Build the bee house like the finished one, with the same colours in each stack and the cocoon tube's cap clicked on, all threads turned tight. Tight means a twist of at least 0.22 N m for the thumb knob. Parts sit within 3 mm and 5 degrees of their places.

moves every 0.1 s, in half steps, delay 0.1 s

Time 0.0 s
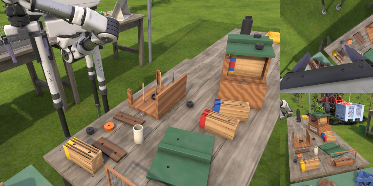C532 R391576446500600500590500544110e464560477

hold
B502501504
B506504516
B512508532
B517512547
B522515559
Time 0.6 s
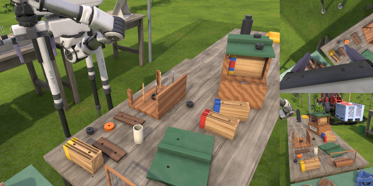C532 R402576445500600500587500549110e471560479

B525517568
B526519572
B526519572
B524518568
B522515560
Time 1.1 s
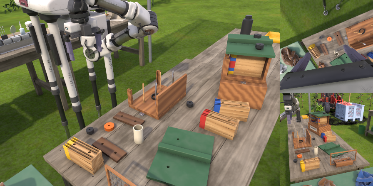C532 R445576447500600500574500567110e506560497

B517512548
B512508533
B506504517
hold
hold
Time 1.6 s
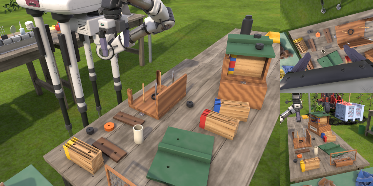C532 R474576455499600500563500577110e527560513

hold
hold
hold
hold
R519506515500478500500
R541512533500454500500
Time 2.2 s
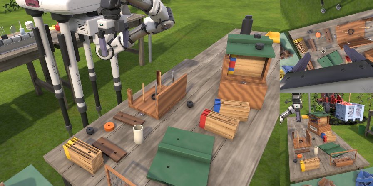C532 R473576454500600500564500577110e526560513

R563518549500430500500
R574522554500416500500
R584524556500408500500
R589526556500408500500
R588524559500408500500e489498620
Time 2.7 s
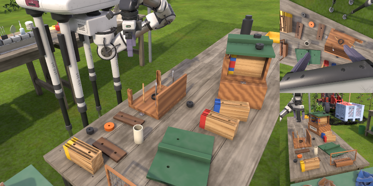C532 R489580466500600500508500600110e530560536

R587524566500408500500e478496621
R583524572500408500500
R577524578502408499500
R571524583502408499500
R566524586500408500500
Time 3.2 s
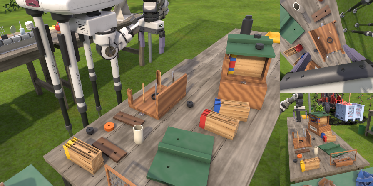C532 R510587483500600500433500574110e525561566

R559524587500410500500
R554522580502414499500e453510580
R540518562502432499500e472522556
R526514543500452500500e484520535
R513506522500476500500
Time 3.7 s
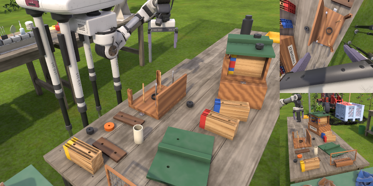C532 R525593504500600500400500504110e514563588

hold
R500500500
hold
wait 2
R487508478500510500466
R470518454500524500500
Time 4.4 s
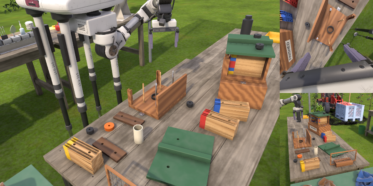C532 R526593506500600500400500497110e512564591

R456528430502536499500
R449532416500542500500
R440534412500546500500
R434534414498548501500
R430536419500548500500
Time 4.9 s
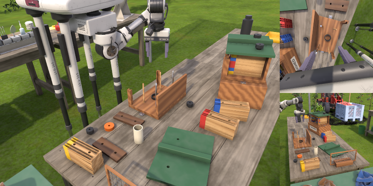C532 R515600489500600501404500527076e522564576

R426536421500546500500
R426536421498546501500
R428534420498548501500
R430534419498548501500
R429534417500548500500
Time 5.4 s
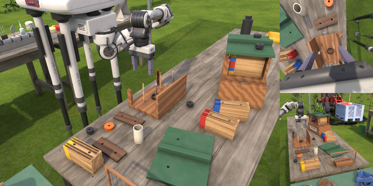C532 R497609469500600501423500564076e531564551

R432536418498548501500e514536372
R432536418498548501500e509546370
R432536418498546501500e496538377
R431534416500546500500
R431534416500548500500
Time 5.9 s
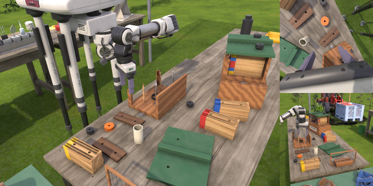C532 R479618447500600501457499590076e533571519

R431536416498548501500
R432536418498548501500
R432534418498548501500
R431534416498548501500
R431536416498546501500e441512413
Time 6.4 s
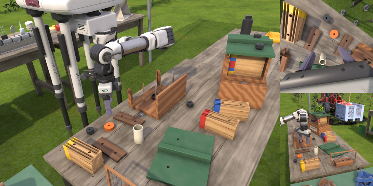C532 R462627426500600501498499600076e523576491

R431534416498546501500
R432532418498548501500
R432534418498548501500
R438534421498544501500
R451526438498534501500
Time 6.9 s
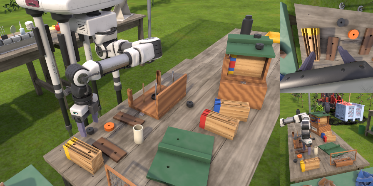C532 R444636405500600501539499592076e507582469

R468516458497524499500
R485508479
R495502491500504500500
hold
hold
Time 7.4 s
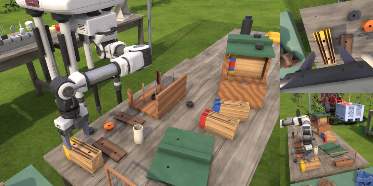C532 R436641395501600500556499583076e497585462

R502522499498498501500
R500542496
R500552496
R499542498
R500526500
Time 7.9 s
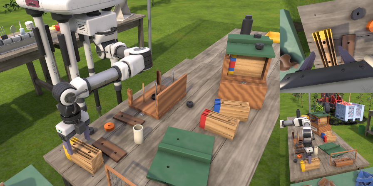C532 R436647395500600500555500583076e497589461

hold
hold
R500500500500500500468
hold
hold
hold
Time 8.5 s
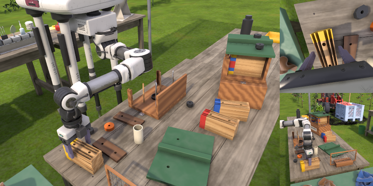C532 R436651395500600500555500583071e498590461

hold
hold
R501494502
R504472504
R512450514
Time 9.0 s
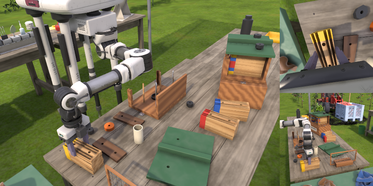C532 R436650395500600500555500583055e498590461

R534446541
R557458570500502500500
R571466587
R573470591500504500500
R573470591502504499500
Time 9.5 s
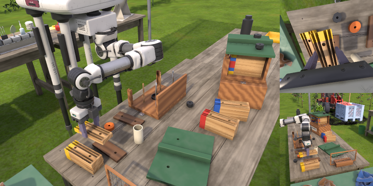C532 R448639409500600499556501583055e510584472

R573472591502504499500
R573472591
R573472591503502501500
R573470591502504499500
R573470591
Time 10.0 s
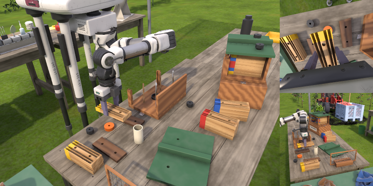C532 R466631432500600499559501581055e527580495

R575470590502504499500
R574470588
R572472589501504502500
R573472591500504500500e515496627
R573470591e503482635
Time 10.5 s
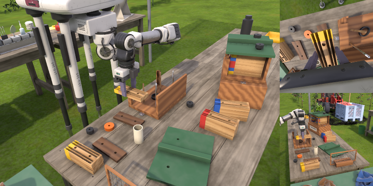C532 R484624455499600499561501579055e537581524

R572470589502502499500e492482632
R571470587e480478633
R568476582502504499500e475486624
R549490562
R529508535
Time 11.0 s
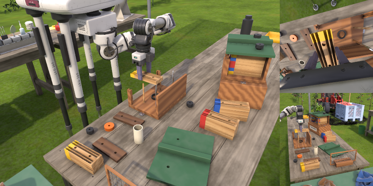C532 R502617477500600499563500577055e534576557

R511514512
hold
R500500500
hold
R502502499
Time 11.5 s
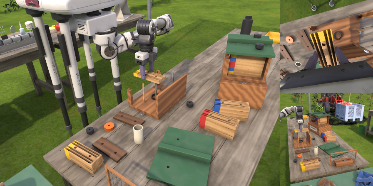C532 R504619480500600500563500577055e533579563

R499510498
R499520498500502500500
R500526500
R500530500
R500538500
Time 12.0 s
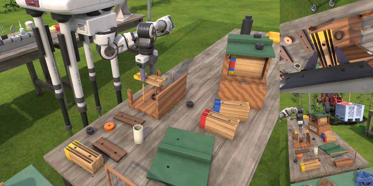C532 R504623480500600500564500577055e534581563

R500546500
R500554500
R500558500
R500562500498500501500
R500564500
